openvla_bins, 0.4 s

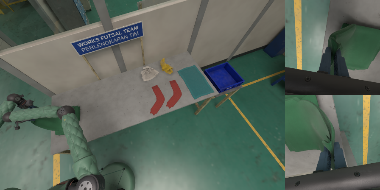R -1072 245 1209, 4 31 95, -95 31 -6, 9. L -1110 135 1270, 11 50 86, 95 -31 6, 9. Base. Camera 2160, -9 -46 -88

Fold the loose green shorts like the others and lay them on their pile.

129 128 128 128 128 128 12 128 129 128 128 128 128 10 128 128 128
